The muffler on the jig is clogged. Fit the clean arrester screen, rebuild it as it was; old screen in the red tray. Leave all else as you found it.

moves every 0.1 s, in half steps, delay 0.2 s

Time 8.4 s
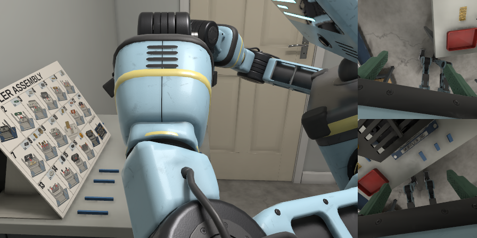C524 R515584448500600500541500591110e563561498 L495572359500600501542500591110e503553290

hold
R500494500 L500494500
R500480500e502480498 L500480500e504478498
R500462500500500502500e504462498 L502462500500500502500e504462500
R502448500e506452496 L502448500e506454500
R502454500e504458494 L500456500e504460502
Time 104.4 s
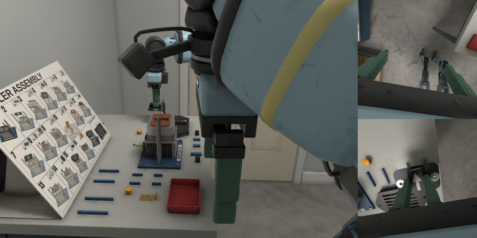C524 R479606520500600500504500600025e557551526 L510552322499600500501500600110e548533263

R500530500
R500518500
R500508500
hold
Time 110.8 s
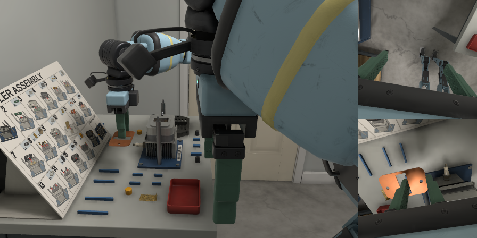C524 R462597436501600500505500600033e522547484 L510552322499600500501500600110e549532263

R488578491e495532478
R496552496
R500528500
R500510500
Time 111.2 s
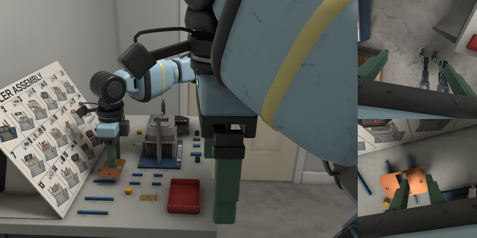C524 R457616431500600500505500600033e519556475 L510552322499600500501500600110e549532263

hold
hold
R500500500500498500514
R500500500500498500508
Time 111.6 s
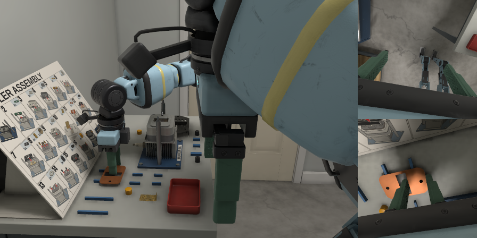C524 R456619431500600500505500600033e520558475 L511552322499600500501500600110e549532263

R500500502500500500500
hold
R500500500
hold
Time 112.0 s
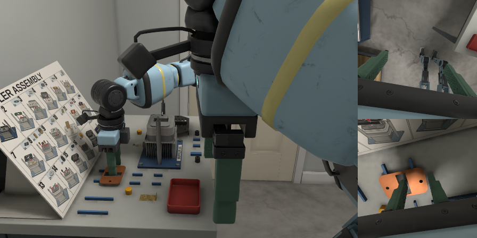C524 R456619431500600500504500600041e520558475 L511552322499600500501500600110e549532263

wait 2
R500494500
R502482500
R506458504
R514434509500500500491
R527418519
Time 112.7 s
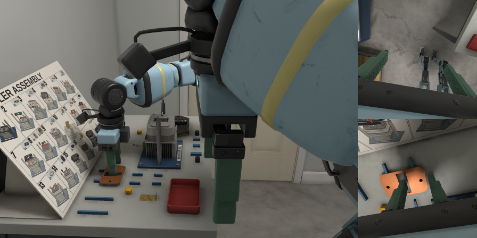C524 R457618431500600500504500600041e520557476 L510552322499600500501500600110e549533263

R539412526e516456553
R549412532e523454559
R556416536
R560420539
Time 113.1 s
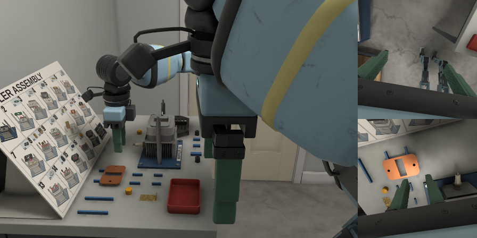C524 R462601434499600500504500600032e522549484 L510552322499600500501500600110e549533263

R566430543
R572436547
R574448549
R572478549e549490562
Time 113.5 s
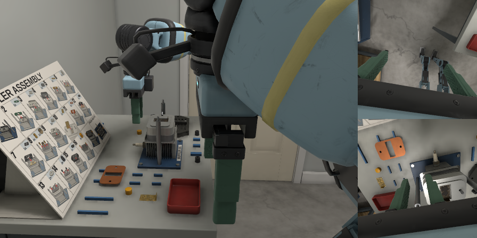C524 R474584443499600500504500600032e528542497 L510552322499600500501500600110e549532263

R566508543
R545538530
R523554515
R508546506
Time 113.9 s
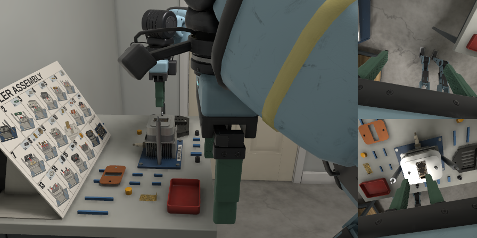C524 R489579453499600500504500600032e539540511 L511552322499600500501500600110e549533263

R502526502
R500510500
hold
hold
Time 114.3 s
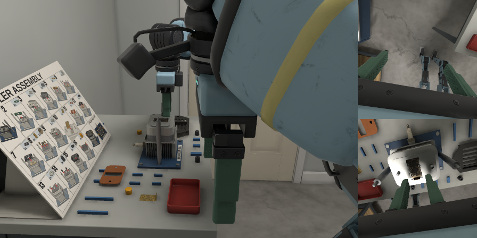C524 R492587455500600500504500600032e541545514 L510552322499600500501500600110e549533263

R500506500500500500490
R500512498
R500516500
R500514500
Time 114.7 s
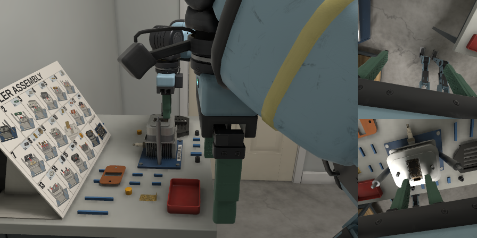C524 R492589455500600500504500600023e541545514 L511552322499600500501500600110e549533263

R500508500
hold
hold
R500500500500500500478
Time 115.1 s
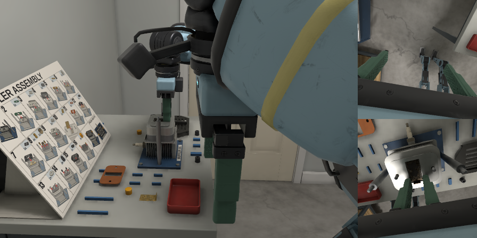C524 R492591455500600500504500600022e541546514 L510552322499600500501500600110e549533263

hold
hold
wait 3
R500482500
R500464498
